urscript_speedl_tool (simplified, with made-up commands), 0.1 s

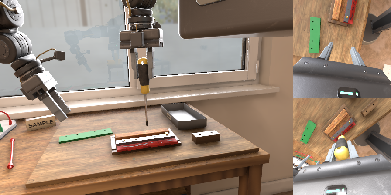R -12 73 600, 1 100 0, 95 -1 -31, 33. L -238 163 560, 47 88 10, 20 0 -98, 56. Camera 1048, -1 23 97, 100 5 0

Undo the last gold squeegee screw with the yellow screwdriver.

right: speedl(in_tool([-0.100, -0.150, -0.019, 0.02, 0.00, 0.72]), a=5)
right: rq_move(252)
left: speedl(in_tool([0.000, 0.000, 0.000, 0.00, 0.00, 0.00]), a=5)
left: rq_move(126)
